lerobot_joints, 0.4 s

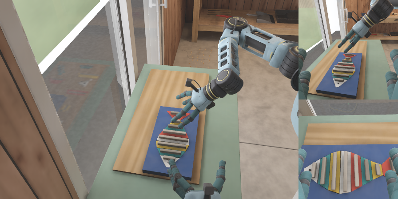R joints 100 64 -103 139 -136 87 6, 475 -233 189, 69 -20 -70, -30 -95 -1, 112, tips 19 -66 131, 19 65 131, -19 65 131, -19 -65 131. L joints 33 17 -3 92 -74 93 -152, 488 84 276, -9 -99 -7, -99 9 -8, 112, tips 19 66 131, 19 -66 131, -19 -66 131, -19 66 131. Torso joints 687. Base. Camera 612 470 866, -3 -76 -65, -100 8 -5
{"right_j1.pos": 100.1, "right_j2.pos": 64.4, "right_j3.pos": -102.9, "right_j4.pos": 139.4, "right_j5.pos": -136.0, "right_j6.pos": 86.7, "right_j7.pos": 5.9, "right_grip.pos": 100, "right_thumb_x.pos": 18.6, "right_thumb_y.pos": -66.2, "right_thumb_z.pos": 131.1, "right_index_x.pos": 18.6, "right_index_y.pos": 65.2, "right_index_z.pos": 131.3, "right_middle_x.pos": -18.6, "right_middle_y.pos": 65.3, "right_middle_z.pos": 131.3, "right_ring_x.pos": -18.6, "right_ring_y.pos": -65.1, "right_ring_z.pos": 131.0, "left_j1.pos": 32.6, "left_j2.pos": 16.9, "left_j3.pos": -3.3, "left_j4.pos": 91.5, "left_j5.pos": -73.9, "left_j6.pos": 92.7, "left_j7.pos": -151.7, "left_grip.pos": 100, "left_thumb_x.pos": 18.6, "left_thumb_y.pos": 66.1, "left_thumb_z.pos": 131.0, "left_index_x.pos": 18.6, "left_index_y.pos": -66.2, "left_index_z.pos": 131.0, "left_middle_x.pos": -18.6, "left_middle_y.pos": -66.2, "left_middle_z.pos": 131.0, "left_ring_x.pos": -18.6, "left_ring_y.pos": 66.1, "left_ring_z.pos": 131.0, "t1.pos": 687.0, "forward.pos": 0.0, "left.pos": 0.0, "turn_left.pos": 0.0}

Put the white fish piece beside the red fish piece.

{"right_j1.pos": 101.4, "right_j2.pos": 64.8, "right_j3.pos": -101.3, "right_j4.pos": 140.3, "right_j5.pos": -133.5, "right_j6.pos": 88.2, "right_j7.pos": 5.1, "right_grip.pos": 100, "right_thumb_x.pos": 18.6, "right_thumb_y.pos": -66.5, "right_thumb_z.pos": 130.7, "right_index_x.pos": 18.6, "right_index_y.pos": 65.6, "right_index_z.pos": 130.6, "right_middle_x.pos": -18.6, "right_middle_y.pos": 65.7, "right_middle_z.pos": 130.7, "right_ring_x.pos": -18.6, "right_ring_y.pos": -65.9, "right_ring_z.pos": 130.6, "left_j1.pos": 32.6, "left_j2.pos": 16.9, "left_j3.pos": -3.3, "left_j4.pos": 91.5, "left_j5.pos": -73.9, "left_j6.pos": 92.7, "left_j7.pos": -151.7, "left_grip.pos": 100, "left_thumb_x.pos": 18.6, "left_thumb_y.pos": 66.1, "left_thumb_z.pos": 131.0, "left_index_x.pos": 18.6, "left_index_y.pos": -66.2, "left_index_z.pos": 131.0, "left_middle_x.pos": -18.6, "left_middle_y.pos": -66.2, "left_middle_z.pos": 131.0, "left_ring_x.pos": -18.6, "left_ring_y.pos": 66.2, "left_ring_z.pos": 131.0, "t1.pos": 687.0, "forward.pos": 0.1, "left.pos": 0.0, "turn_left.pos": 0.0}
